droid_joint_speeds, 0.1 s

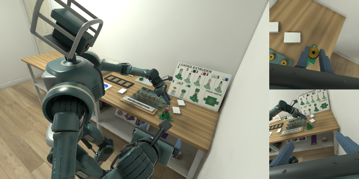R joints -2 54 46 118 -67 88 -27, 370 -353 1130, 54 73 -41, 78 -62 -7, 110. L joints 65 31 -64 100 -131 74 34, 571 71 954, 53 -27 -80, -45 -89 -1, 27. Torso joints 384. Base. Camera 219 -679 1510, 14 84 -52, 99 -13 4

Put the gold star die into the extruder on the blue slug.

[0.00, 0.00, 0.00, 0.00, 0.00, 0.00, 0.00, 0.00, -0.04, 0.00, -0.02, 0.00, -0.03, -0.04, 0.01, 0.78, 0.000, 0.000, 0.000, 0.00]
